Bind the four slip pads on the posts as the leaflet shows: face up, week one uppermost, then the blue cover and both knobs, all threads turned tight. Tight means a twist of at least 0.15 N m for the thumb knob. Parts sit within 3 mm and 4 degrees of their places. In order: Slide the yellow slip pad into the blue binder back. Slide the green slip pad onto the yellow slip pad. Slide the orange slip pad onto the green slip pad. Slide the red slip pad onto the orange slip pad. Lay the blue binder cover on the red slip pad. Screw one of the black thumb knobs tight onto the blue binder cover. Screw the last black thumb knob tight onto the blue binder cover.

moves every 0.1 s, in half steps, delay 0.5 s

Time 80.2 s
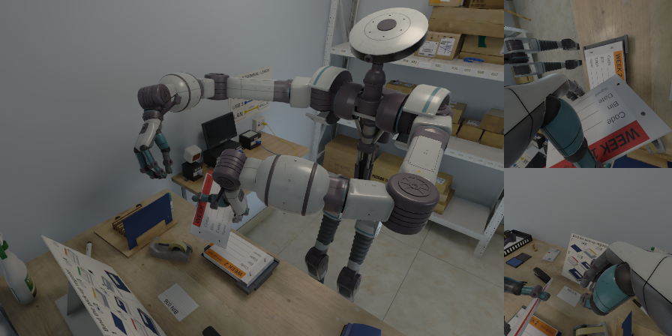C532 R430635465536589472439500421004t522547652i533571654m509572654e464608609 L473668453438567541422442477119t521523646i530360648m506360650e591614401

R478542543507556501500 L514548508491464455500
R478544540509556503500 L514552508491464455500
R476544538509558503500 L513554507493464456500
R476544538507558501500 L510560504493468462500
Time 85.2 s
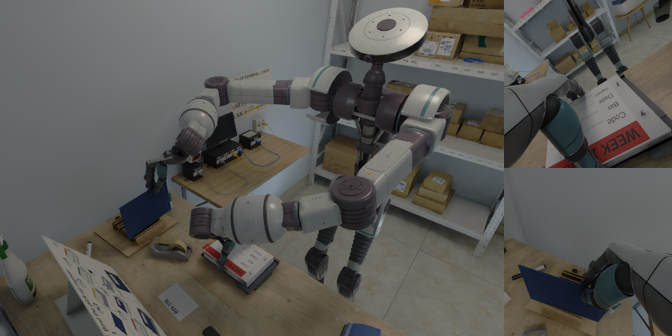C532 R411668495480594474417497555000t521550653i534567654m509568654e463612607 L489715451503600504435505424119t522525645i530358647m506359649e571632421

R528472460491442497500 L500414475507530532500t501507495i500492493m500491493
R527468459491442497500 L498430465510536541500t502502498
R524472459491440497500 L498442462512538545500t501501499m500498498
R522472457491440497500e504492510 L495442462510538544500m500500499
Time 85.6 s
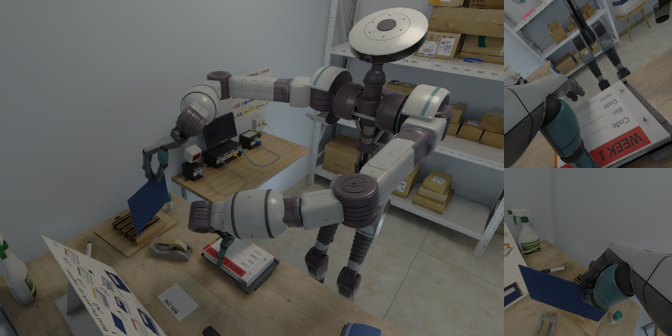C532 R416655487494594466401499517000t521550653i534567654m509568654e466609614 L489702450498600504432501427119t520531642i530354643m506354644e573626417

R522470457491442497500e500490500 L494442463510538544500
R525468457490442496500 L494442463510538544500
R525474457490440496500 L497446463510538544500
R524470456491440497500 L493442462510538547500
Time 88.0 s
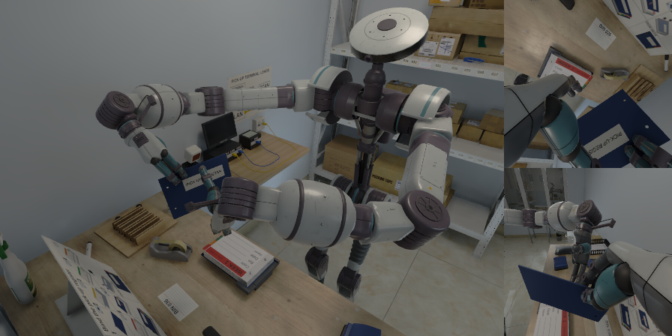C532 R447624443549587511540489409000t521550653i534567654m509568654e460608553 L468638438459509591485401503119t521537637i530347637m506347638e600627398

L493502518501498499500e497498500
L486506534506494497500e494504503
L485506541506494497500
L486504537506496497500
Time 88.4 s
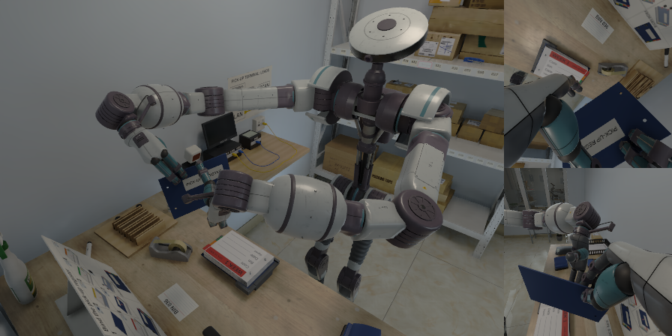C532 R448624443549587512540489409000t521550653i534567654m509568654e460608553 L467638440458509590485401503119t521537637i530347637m506347638e599627399

L486502531504498499500
L489504523
L494500511
hold
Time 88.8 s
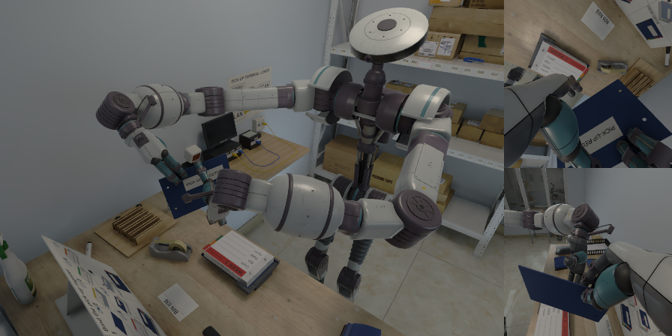C532 R448624443549587512540489409000t521550653i534567654m509568654e460608553 L465639445456507589483401500119t521537637i530347637m506347638e597628399

hold
Ri496484493m499488494 Lt500499502i499502502m500502502
Lt500494504i499506505m500505505
Lt500491506i500509507m500508507
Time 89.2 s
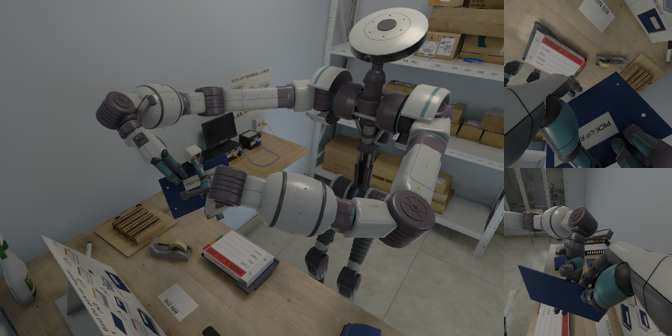C532 R448624443549587512540489409000t521550653i534567654m509568654e460608553 L462640450455506589483402498119t521537637i530347637m506347638e595629401

Lt500489506i500510507m500510507
Lt500493504i500511507m500511507
Lt500506496i500501501m500511507
Lt500503498i500503501m500499499
L500500500t500495502i500505501m500498497
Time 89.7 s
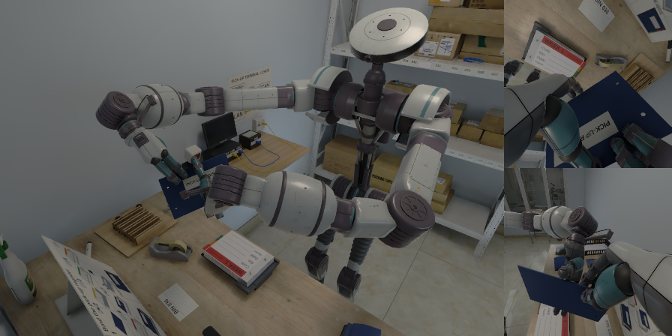C532 R448624443549587512540489409000t521550653i534567654m509568654e460608553 L462639450455506589483402498119t521532641i530353642m506352643e595629401

Lt500490505i500509503m500500497
hold
Lt500488504i500512505m500507503
Li500513506
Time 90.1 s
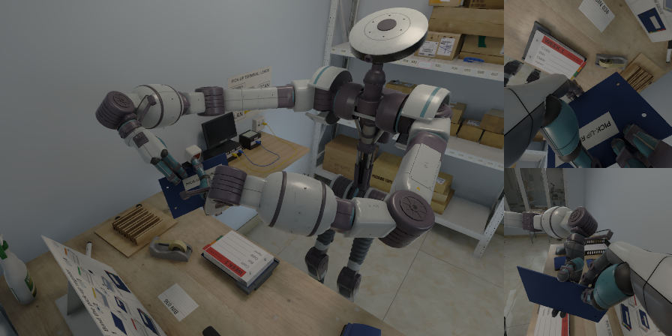C532 R448624443549587512540489409000t521550653i534567654m509568654e460608553 L462640450455506589483402498119t521532641i530358646m506360649e595629401

hold
Rt503522491i496488495m499490495 Lt500491503i499515506m500507502
Rt501507498i499496499m500497499
Rt500499500i501500500m500501500
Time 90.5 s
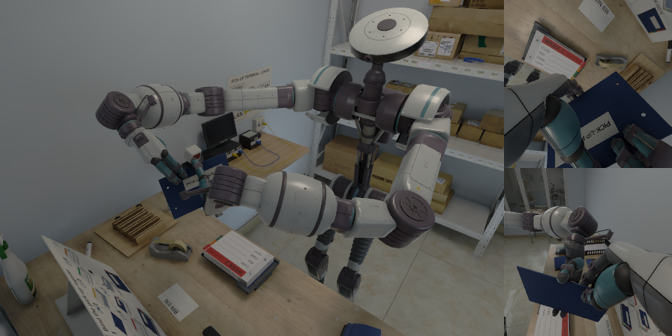C532 R448624443549587512540489409000t521550653i534567654m509568654e460608553 L462640450455506589483402498119t521527644i530358646m506360648e595629401

Ri501500500
Ri500501500m500501500
Rt500500499m500501500
Rt500498500i500503500m500503500
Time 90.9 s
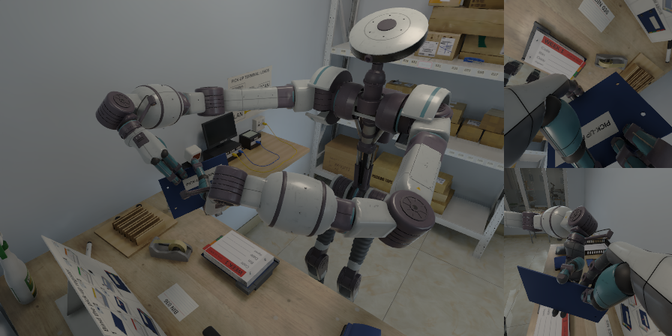C532 R448624443549587512540490409000t521549653i534568655m509568654e460608553 L462640450455506589483401498119t522526644i530358647m506360649e595629401

Rt501493500i500507500m500506500 Lt498492503
Rt501490500i500508500m500508500
Rt501493500i499506500m500505500
Rt500497500
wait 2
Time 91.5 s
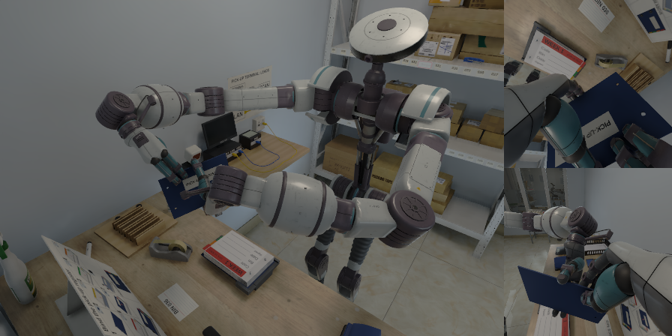C532 R448624443549587512540489409005t521546653i535570655m509571654e460608553 L462640450455506589483401498119t522526644i530358647m506360649e595629401

hold
R500496500
R496474499
R489454503501502501500 L501502501499498499500
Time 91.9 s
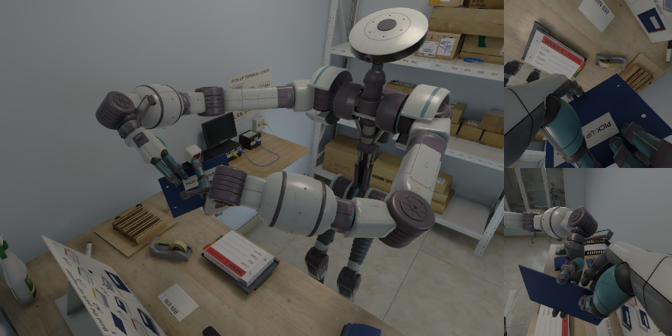C532 R448624443549587512540489409019t521538653i534577655m509577654e460608553 L462640450455506589483402498119t521527644i530358647m506360649e595629401

R472464523503514506500 L507510501499490490500
R457494547506526508500e492488568 L514524503496480479500t499492502i500516505
R448528567506534508500e490502599 L520538508493472468500
R448550573507538510500e492512610 L523542514490468459500t499493502i499514505
R447566574507538510500e500518612 L524546513491464455500
R450566571507538510500t500499500i500502500m500502500 L524548510491464455500
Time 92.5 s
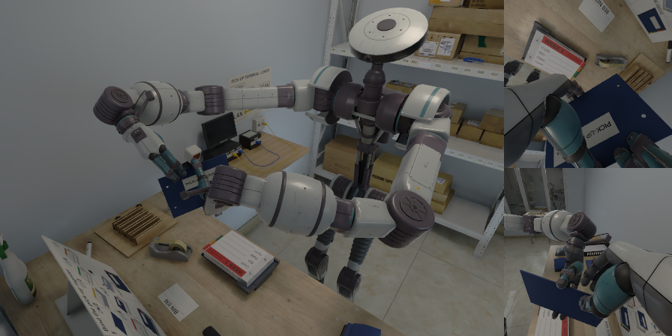C532 R446618443548587511539490408019t521538653i534577655m509577654e460605554 L462640450454507589482402498119t521527644i530358647m506360649e596629400

R450564568507540510500t500495500i500505500m500505500 L523546508490464456500i500517506
R451566567509540511500t500492500i500508500m500509500 L523548508488464455500
R451566570507538513500t500493500i500507500 L521548510490464453500
R450564571507538513500 L520546511490464453500t497494502i499515506
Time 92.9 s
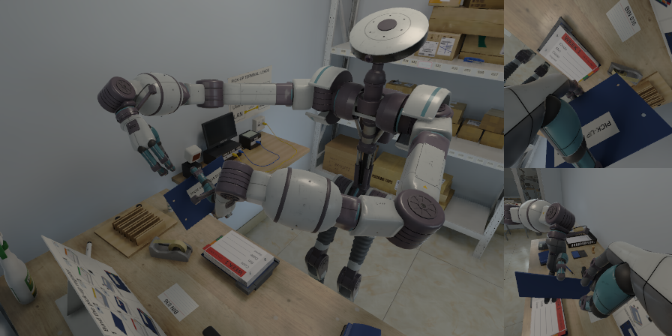C532 R435625456544590504515498401019t521538653i534577655m509577654e458606575 L466649451440524576458409496119t522526644i530358647m506360649e600624397

R450564571509538511500e519500578 L517548511490464453500
R450564568509538511500e520498571 L517548511490464456500i499516506
R451564567507538513500e520500565 L517548508490464456500
R451568567509538511500 L517548508491464455500
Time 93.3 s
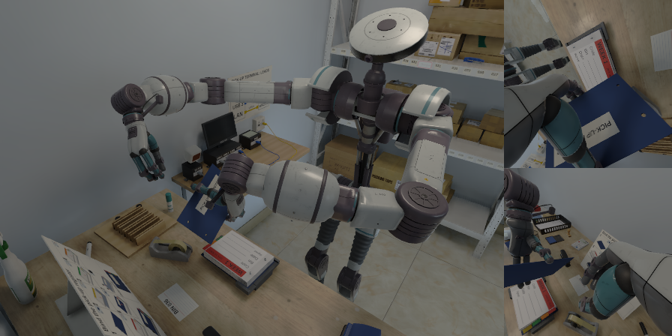C532 R424639470537593498486504401032t521532653i534584655m509584654e460609596 L471660452433550556433427485119t522526644i530358647m506360649e597618398

R451564567509538511500 L516548510490464453500
R450564568509538511500 L513550510490464453500
R451566570509538511500 L513552510490464456500
R451566570510538513500 L514552508490464456500
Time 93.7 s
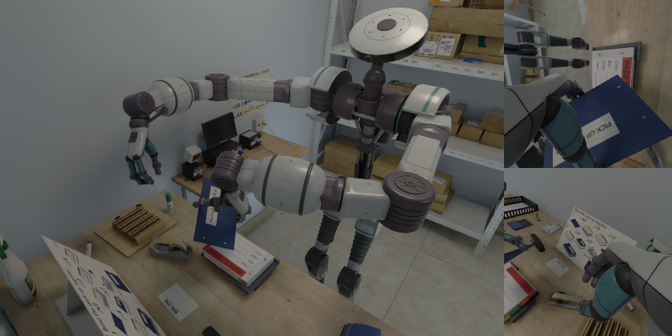C532 R412653485529596494458507409037t521530653i534586655m509587654e464610611 L475672454442574534419450469119t521527644i530358647m506360649e590614402

R451566567509540514500 L513554507490464456500
R451564564509540514500 L511556506490464459500
R451568567509538511500 L511568506493472468500t500494502i499517505m501506502
R450566565509538511500e506504511 L509574503496480476500
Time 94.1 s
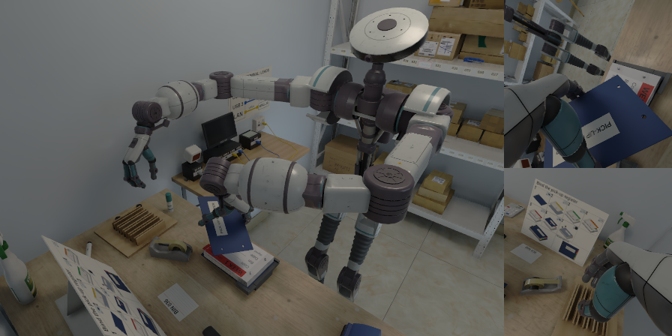C532 R399669501519598493431508428037t521530653i534586655m509587654e468611621 L480685455466593514419479446119t521527644i530358647m506360649e580614410

R454568561509536511500 L503568503497490489500
R458566554509532511500 L500556500
R469568540509524508500 L499528499
R482570524506516506500 L503510500500500500500
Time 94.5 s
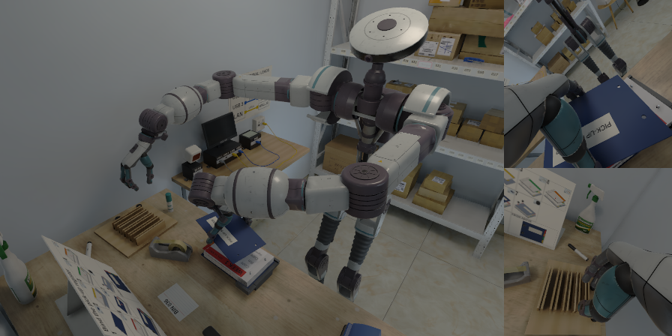C532 R390681514509599495415505448037t521530653i534586655m509587654e471613626 L484696456491600503430496429119t521527644i530358647m506360649e571620418

R493566510
R496554504
R500530500
Lt498494501i499516505
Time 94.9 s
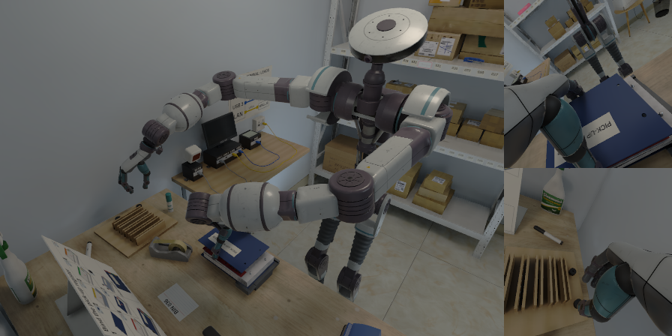C532 R379697527501600499404501472037t521530653i534586655m509587654e471615626 L485709456498600501435500424119t522527644i530359647m506361649e569627422

R500500500
R500500500 L500500500
R500504500
R494520497 L506502489499500499500
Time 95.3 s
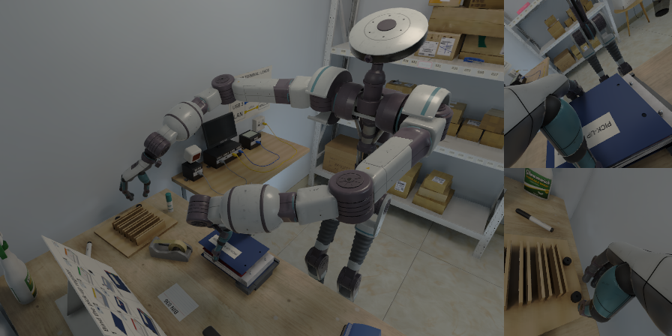C532 R378708529500600500403500475037t521530653i534586655m509587654e470619624 L485710456499600501435500424119t522527644i530359647m506361649e569627422

R489536494 L513504479497500494500
R491540494 L515506476497500494500
R494536497t500503500i500498500m500499500e496506487 L514508480497502497500
R499530499t500502500i500499500m500500501e496502487 L511506489497502497500
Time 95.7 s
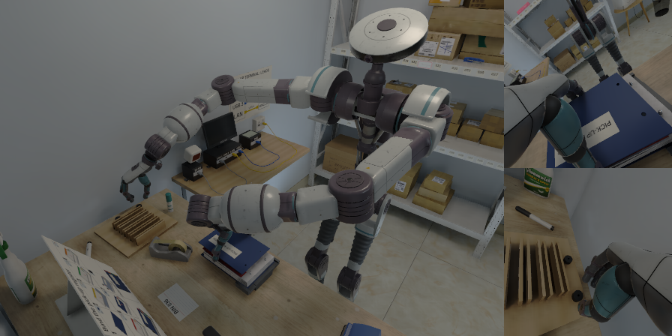C532 R378709529500600500403500475037t521530653i534586655m509587654e470619623 L485710456499600501435500424119t523526644i530358647m506360649e569627422

R500524500t501507499i500497499m500498499 L510508499
R500514503t500501500i500498500m500499500 L507510504
R501508501t500501500i500499500m500499500 L506514506
Rt500506499i500497500m500497500 L500508503t497495501i499518506
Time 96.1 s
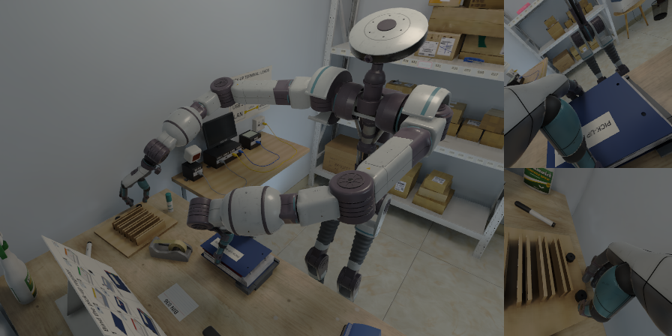C532 R376716528500600500403500475037t521530653i534586655m509587654e469621620 L488711452501600500435501424119t523526644i530358647m506360649e570627420

Rt501512497i499494498m500493498 L499504499
Rt500497500i500501500m500499500 L499506499
Ri500503501 L500506500
Rt499491502
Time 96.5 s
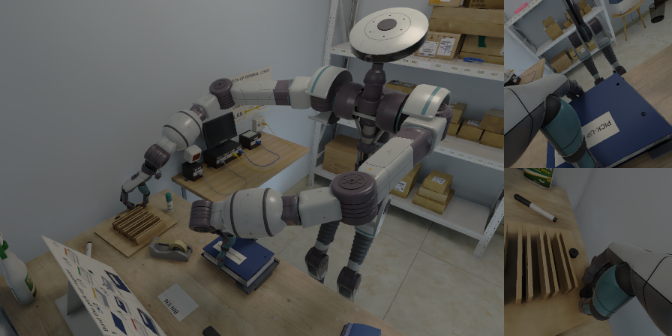C532 R376720528500600500403500475030t522534653i534584654m509585654e468622619 L490713452502600499434501425119t523526644i530358647m506360649e571628420

Rt499497501
hold
Rt500501500
Rt500503500i500498500m500499500
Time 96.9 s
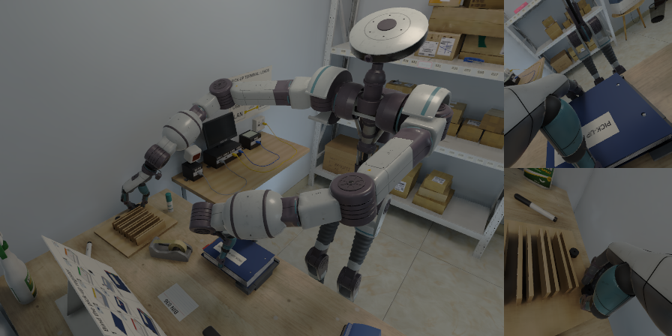C532 R376720528500600500403500475024t522537652i533582654m509582654e468622619 L489714452502600499434501425119t522526644i530358647m506360649e571629421

R499500501t500506500i500494500m500496500 L501500499
R497500500 Lt499497502i500513505m500505501
Rt500505500i500494500m500496500 Lt499499501i500504502m500502501
Rt500504500i500494500m500496500 Lt500499500i500499500m500499500
Rt500504500i500494500m500496500 Lt499499499i500499499m500499499
Rt500501499i500498499m500501500 Lt501500499i500500499m500499499
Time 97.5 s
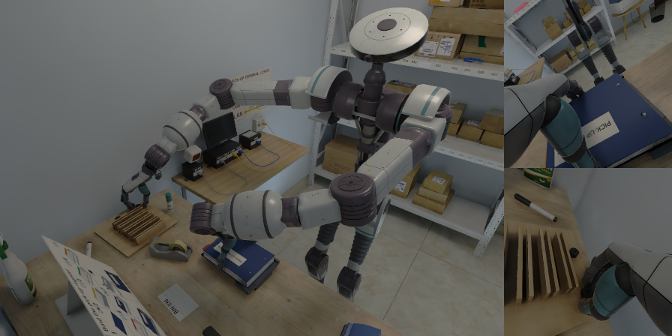C532 R376720528500600500403500475024t521536653i533580655m509581654e468622619 L490715452502600499434501425119t522526644i530358647m506360649e571629421

Rt501512496i499494497m500496498 Lt500502499i500500499m500500499
Rt503523492i498489496m499491496 L500500500t499503498i500498498m500498498
Rt504530489i498485495m499486494 Lt498508495i499493494m500492492
Lt499510491i499491492m500488489
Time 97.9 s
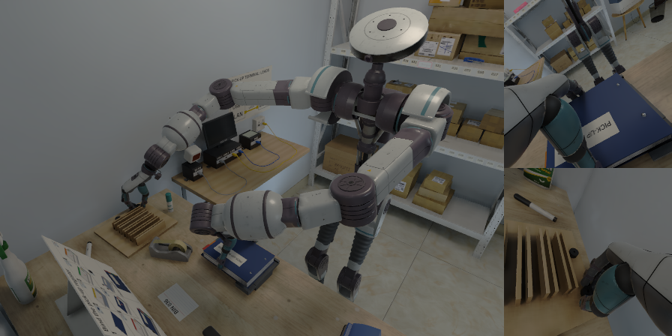C532 R376720528500600500403500475018t521538654i534575655m509578654e468622618 L490715451502600499434501425119t522527644i531356646m506358649e571629421

Ri497484494 Lt501505495m499491492
Rt503520493i496487495m500492497 Lt501501499i500497498m499496498
Rt503517495i496488496m500493498
R500496500i497488496m500493497 Lm500501501
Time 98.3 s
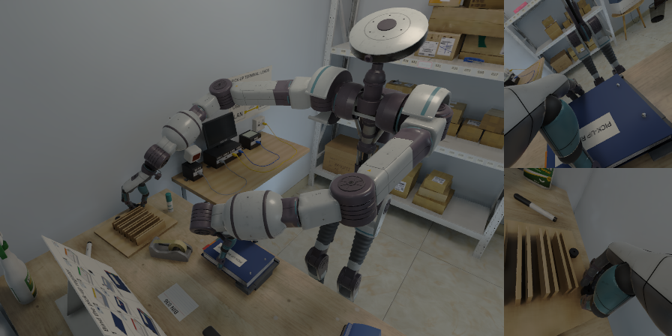C532 R376720528500600500403500475013t521542652i534575655m509576653e468622618 L490715452502600499434501425119t521532641i530353643m506355645e571629421

R500474500t504518494 Li500501500
R500448500 L500496500
R501420501 L500472500
R507406499500496500500 L503446500
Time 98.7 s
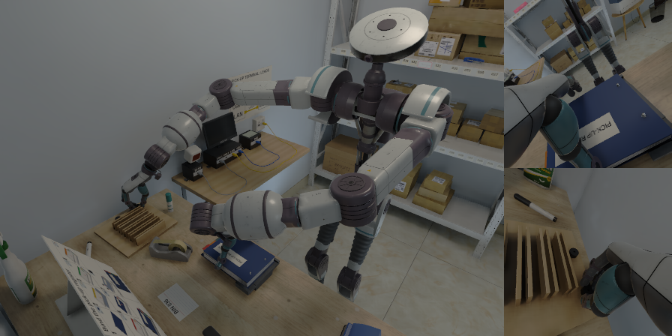C532 R376720528500600500403500475013t520542652i534575655m509576654e468622618 L490715451502600499434501425119t522537637i530347637m506346638e571629421

R530410479500484500500t504520493i497487495 L511418497
R556434463501472499500t505523492i497485495m500492497 L527412493
R576466446501460499500t505525490i497484494m500491496 L556430485e552454442
R586490438500452497500t505527490i497483494m499490496 L586458478503498500500e577466427
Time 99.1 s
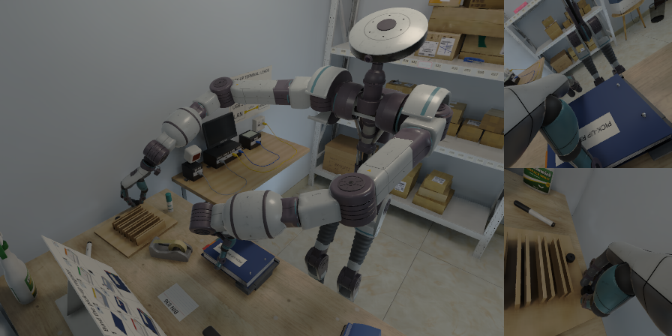C532 R376707528500600500403500475013t521542652i534575655m509575653e469619621 L489711452502600499434501425119t521537637i530348637m506347639e571628420

R593500434499450499500 L602480474
R593498434499450499500t505526490e501492504 L606486472
R593500437499450499500 L607490474503500500500
R591500436499450499500 L609492475
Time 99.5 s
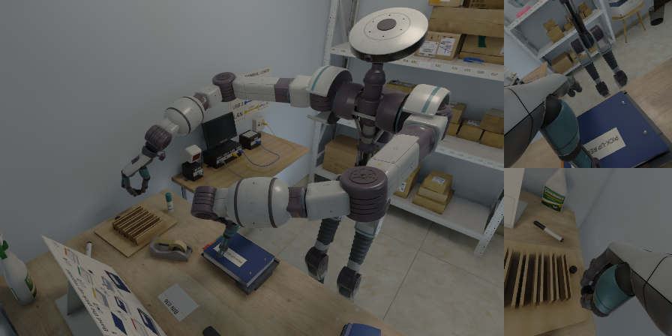C532 R388696519499600501412500453013t521542652i534575655m509575653e471615627 L498695450502600498434500425119t521538637i530348637m506347639e578618412

R591502436500450497500 L607492474
R593504434500448497500 L607494474503500497500
R593502434500448497500 L604494474
R593502434500450497500e486504469 L600494475
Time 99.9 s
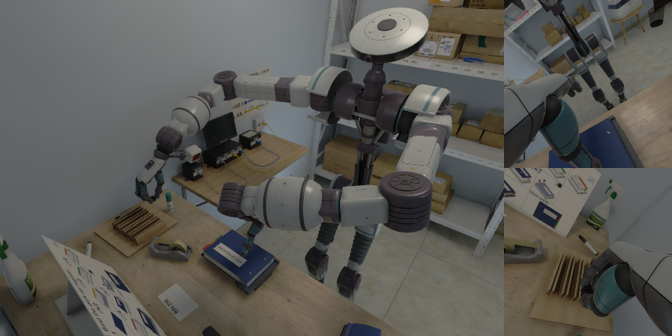C532 R406695507499600500431499427012t521543652i534575655m508575653e472614628 L518692445500600499435499424119t521538637i530348637m506347639e598614397

R591502436500450497500e483502463 L583494478501498499500
R593502434499450496500i496482493 L562496485
R593502434500450497500 L532500493503500497500
R591502433499450499500 L508500497
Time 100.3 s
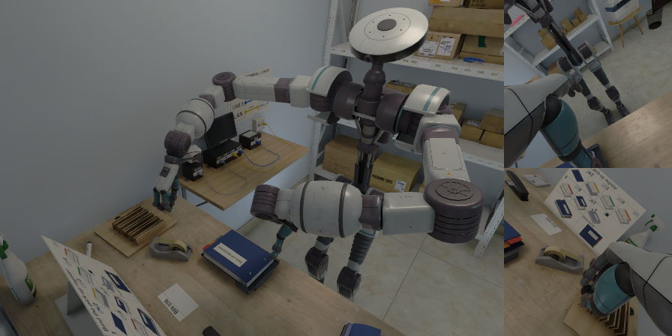C532 R426695494499600500463500407012t521543652i535575655m508575653e470616624 L540690440500600500435500424119t521538637i530348637m506347639e620612387

R591502436500448497500
R591502436500450497500e480512429
R593502434500450497500e480512424
R594500433500450497500e482516418
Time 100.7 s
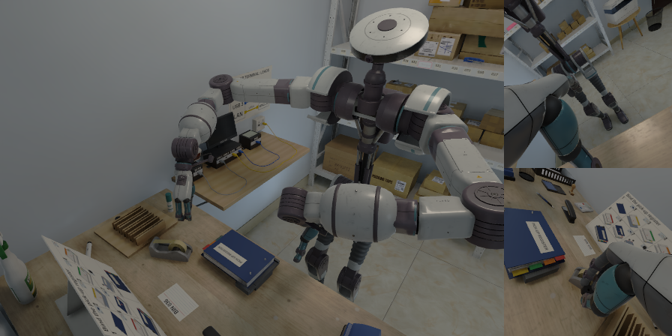C532 R446695481499600500498500400012t521543652i534575655m508575653e466617615 L554689437500600500435500424119t521538637i530348637m506347639e634611384

R594502436501450499500e485520412
R591498436500450500500e488518407
R591502436501450499500e491520401
R591502436500450497500e495520397
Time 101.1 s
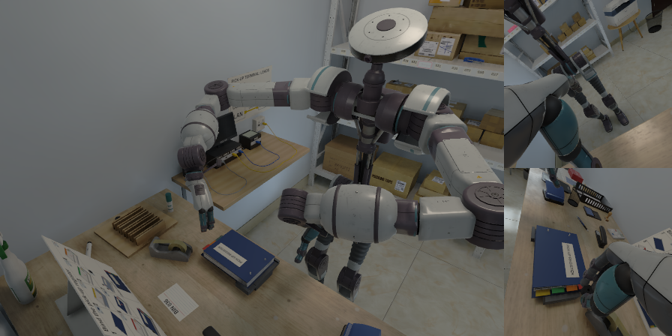C532 R465695467499600500535500406012t521543652i534575655m508575653e462620601 L554689437501600501435501424119t521538637i530348637m506347639e633611384

R591500436500450497500e499518393
R590500437500452500500e505518390
R589508438500454500500e512520388
R577514444500458500500e516520398
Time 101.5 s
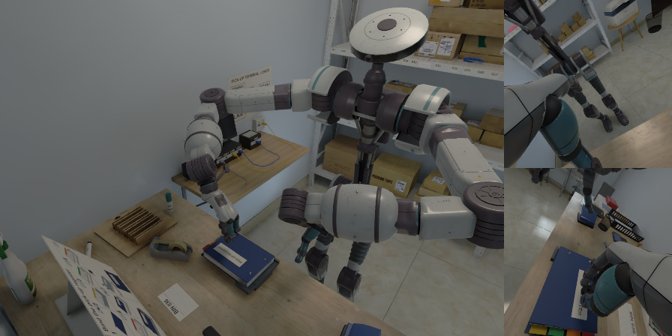C532 R486696454499600500567500426013t521543652i534575655m508575654e460624582 L554689437501600501435501424119t521538637i530348637m506347639e633611384

R551532466500474500500e516522432
R521546487500490500500e510524470
R501530499500498500500
Rt506525490i496481492
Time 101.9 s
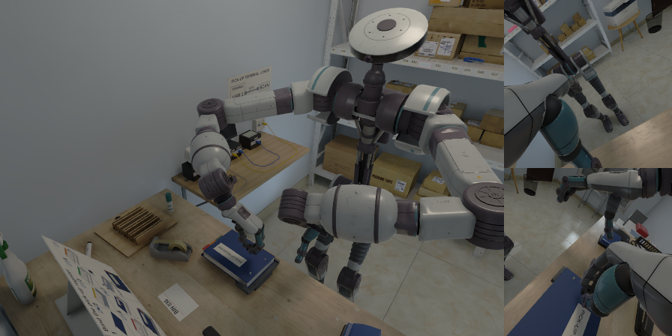C532 R507696439500600499591500458013t521543652i534575655m508575654e461628559 L554689437501600501435501424119t521538637i530348637m506347639e633611384

R499500501
hold
hold
hold
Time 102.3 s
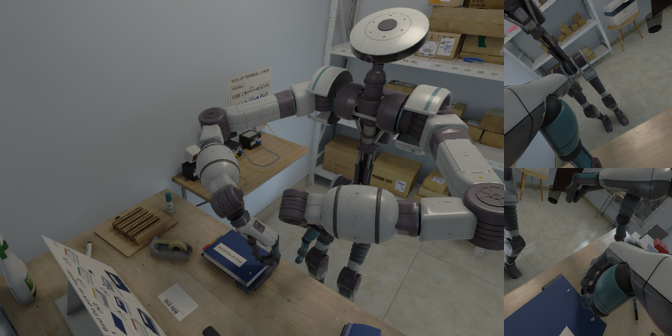C532 R512703436500600500594500466013t521543652i534576655m508575654e464632549 L554689437501600501435501424119t521538637i530348637m506347639e633611384

R503504517
R507510532
R512512540
R510510535
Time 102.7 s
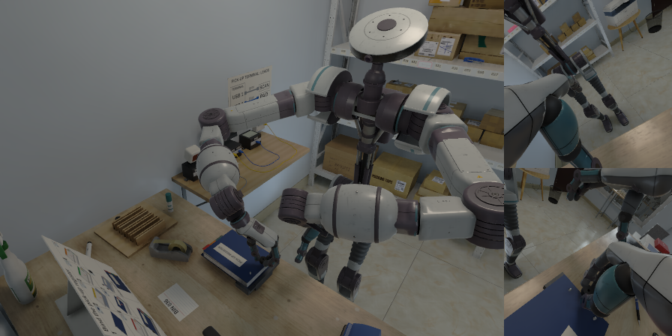C532 R512703436500600500594500466013t521542652i533575654m508575653e464632549 L554689437501600501435501424119t521538637i530348637m506347639e633611384

R506510520
R506510503
R503508494501500499500
R503508494
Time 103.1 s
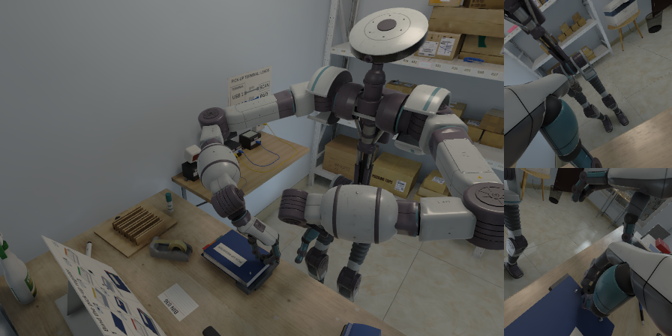C532 R514705443499600500594500466013t521542652i533575654m508575653e463633554 L554689437501600501435501424119t521538637i530348637m506347639e633611384

R503506497
R503506497500506500500
R501508499500534500500t504528490i498483494m501492497e495492528
R501510501500564500500e491484552
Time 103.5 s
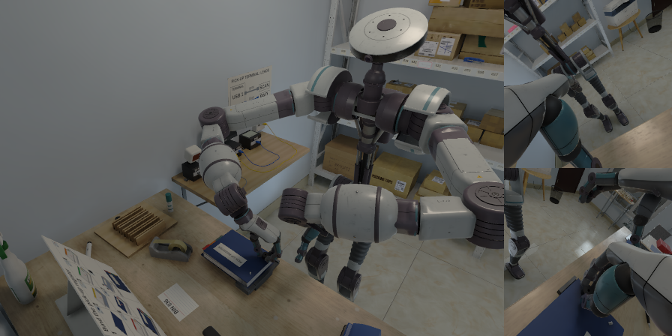C532 R514707444500600500594500466013t522542652i533575654m508575653e463634556 L554689437501600501435501424119t521538637i530348637m506347639e633611384

R501510501499574501500
R503510503499570501500
R503510503500566500500e499508544
R504510501500564500500e506530540
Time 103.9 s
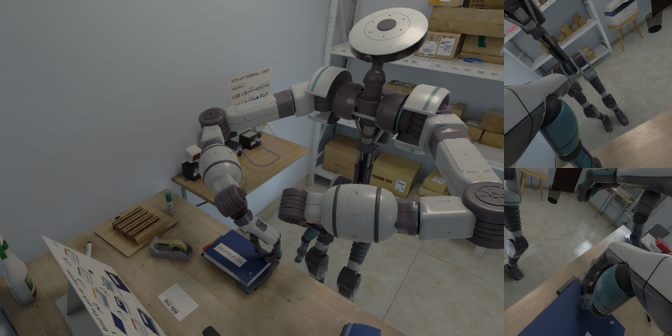C532 R515707443500600500587500450013t522540653i534574654m508574653e463634558 L554689437501600501435501424119t521538637i530348637m506347639e633611384

R507510501499560501500
R506510500499538501500
R506510500
hold
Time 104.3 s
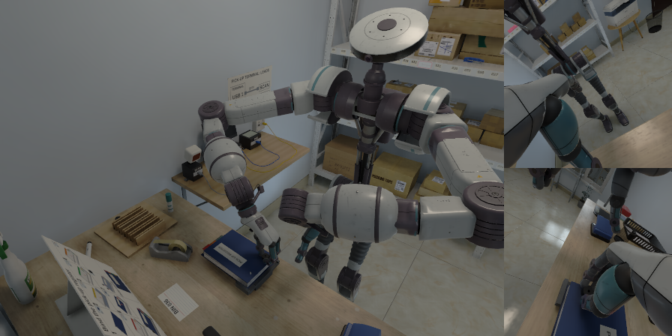C532 R515707444500600501552500414013t520540653i534572654m509574653e461631568 L554689437501600501435501424119t521538637i530348637m506347639e633611384

hold
R506504483t504515496i498493498m500496499
R510498467t500501500i500501500m500500501
R527498473t500502499m500502500
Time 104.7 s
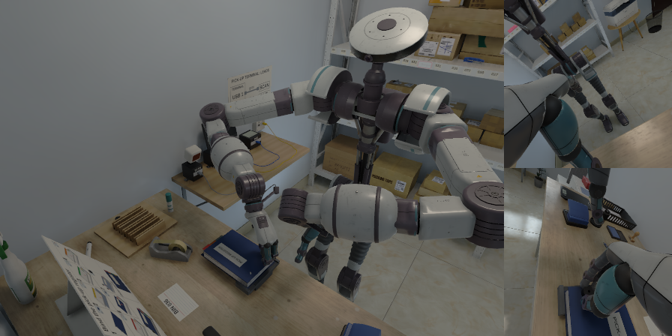C532 R515707444500600500531500405013t519540653i534572653m509575653e462635572 L554689437501600501435501424119t521538637i530348637m506347639e633611384

R538500493t500506499i501504501
R529502531t502510498m500503500
R503500557i500502500
R469498543t501500499i500507500m500506500
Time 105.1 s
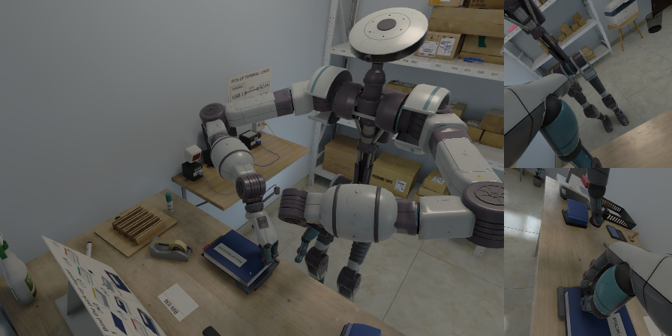C532 R516707441500600501531501405022t518530654i533570653m509573653e462635569 L554689438501600501435501424119t521538637i530348637m506347639e633611384

R446500512t501494500i500511500m500508500e496482524
R431504491t502494501i500509501m499502499e494482509
R432506481i500505501e496488499 L497504497500500500500
R467506459i498498500e500500469
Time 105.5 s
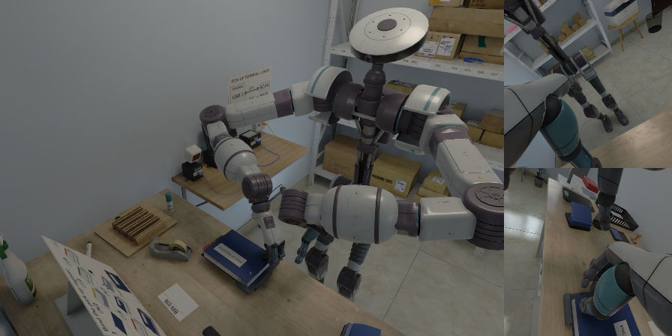C532 R520707447500600500531500405020t519537653i534574654m509581655e462636573 L554689436501600501435501424119t521538637i530348637m506347639e634611384

R509504445i498493499m500498500e502508441
R542498460m500498500
R551500488
R554498508
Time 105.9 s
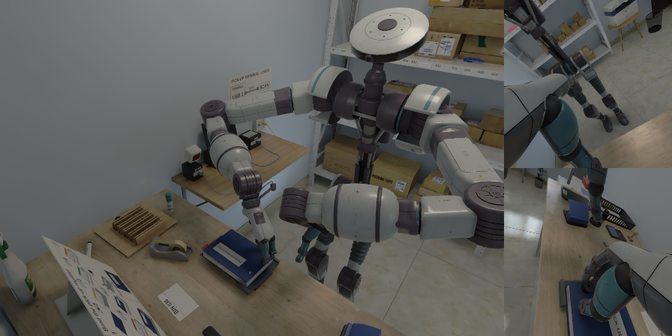C532 R509707446500600500532500405038t521531653i536591656m509588654e461633576 L554689437501600501435501424119t521538637i530348637m506347639e634611384

R551500519t507503500
R536500544t511508499i500501500
R506500559t508510499
R471500541t502503499
